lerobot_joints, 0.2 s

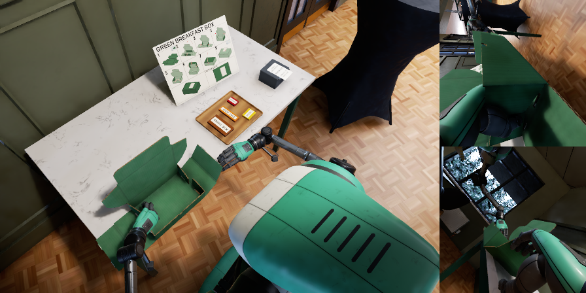R joints -8 46 2 89 135 -75 -116, 390 -257 836, 36 68 -64, 0 68 73, 62, tips 15 9 124, 21 85 125, 5 88 126, -13 85 122, -27 86 109. L joints 28 46 -45 103 70 -33 -87, 517 103 806, 72 -10 -69, 14 99 0, 0, tips 20 -39 124, 24 -52 123, 8 -50 122, -13 -70 122, -27 -71 109. Torso joints 264. Base. Camera 97 207 1864, 31 -43 -85, -78 -62 3
{"right_j1.pos": -7.6, "right_j2.pos": 45.6, "right_j3.pos": 2.3, "right_j4.pos": 88.9, "right_j5.pos": 135.4, "right_j6.pos": -75.2, "right_j7.pos": -116.1, "right_grip.pos": 65, "right_thumb_x.pos": 15.3, "right_thumb_y.pos": 9.1, "right_thumb_z.pos": 124.2, "right_index_x.pos": 21.2, "right_index_y.pos": 84.6, "right_index_z.pos": 125.0, "right_middle_x.pos": 5.4, "right_middle_y.pos": 88.1, "right_middle_z.pos": 126.1, "right_ring_x.pos": -12.5, "right_ring_y.pos": 85.2, "right_ring_z.pos": 121.8, "right_little_x.pos": -27.3, "right_little_y.pos": 86.5, "right_little_z.pos": 109.1, "left_j1.pos": 27.5, "left_j2.pos": 46.1, "left_j3.pos": -44.7, "left_j4.pos": 103.2, "left_j5.pos": 69.8, "left_j6.pos": -33.1, "left_j7.pos": -87.0, "left_grip.pos": 0, "left_thumb_x.pos": 19.5, "left_thumb_y.pos": -39.1, "left_thumb_z.pos": 123.9, "left_index_x.pos": 24.4, "left_index_y.pos": -52.3, "left_index_z.pos": 123.0, "left_middle_x.pos": 8.0, "left_middle_y.pos": -50.2, "left_middle_z.pos": 121.5, "left_ring_x.pos": -12.7, "left_ring_y.pos": -69.6, "left_ring_z.pos": 121.9, "left_little_x.pos": -27.0, "left_little_y.pos": -70.6, "left_little_z.pos": 109.1, "t1.pos": 264.3, "forward.pos": 0.0, "left.pos": 0.0, "turn_left.pos": 0.0}

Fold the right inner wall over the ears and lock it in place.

{"right_j1.pos": 1.8, "right_j2.pos": 45.8, "right_j3.pos": -4.4, "right_j4.pos": 88.5, "right_j5.pos": 134.1, "right_j6.pos": -76.6, "right_j7.pos": -108.1, "right_grip.pos": 65, "right_thumb_x.pos": 15.3, "right_thumb_y.pos": 9.8, "right_thumb_z.pos": 124.2, "right_index_x.pos": 21.0, "right_index_y.pos": 84.2, "right_index_z.pos": 124.9, "right_middle_x.pos": 5.8, "right_middle_y.pos": 87.6, "right_middle_z.pos": 126.1, "right_ring_x.pos": -12.5, "right_ring_y.pos": 85.1, "right_ring_z.pos": 121.8, "right_little_x.pos": -27.4, "right_little_y.pos": 86.5, "right_little_z.pos": 109.0, "left_j1.pos": 27.4, "left_j2.pos": 45.6, "left_j3.pos": -45.4, "left_j4.pos": 101.9, "left_j5.pos": 70.6, "left_j6.pos": -33.0, "left_j7.pos": -88.4, "left_grip.pos": 0, "left_thumb_x.pos": 26.3, "left_thumb_y.pos": -68.9, "left_thumb_z.pos": 109.1, "left_index_x.pos": 19.2, "left_index_y.pos": -36.1, "left_index_z.pos": 114.6, "left_middle_x.pos": 5.8, "left_middle_y.pos": -43.1, "left_middle_z.pos": 116.9, "left_ring_x.pos": -12.7, "left_ring_y.pos": -69.5, "left_ring_z.pos": 121.8, "left_little_x.pos": -27.1, "left_little_y.pos": -70.5, "left_little_z.pos": 109.1, "t1.pos": 263.8, "forward.pos": 0.0, "left.pos": 0.0, "turn_left.pos": 0.0}
